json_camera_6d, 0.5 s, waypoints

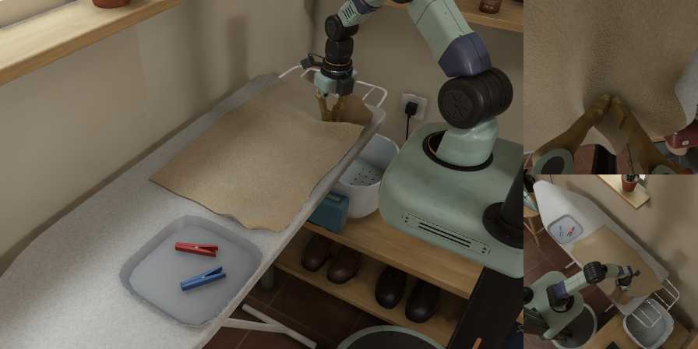R 162 -130 1096, 0 77 64, 87 -32 38, 0. Camera 1492, 0 -77 -64
{"arm": {"position": [0.162, -0.130, 1.096], "rotation": [-0.494, -0.560, 0.665, 0.869, -0.316, 0.379], "gripper": 0.000}}

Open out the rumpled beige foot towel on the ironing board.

{"arm": {"position": [0.156, -0.187, 1.069], "rotation": [-0.282, -0.635, 0.720, 0.959, -0.209, 0.191], "gripper": 0.040}}
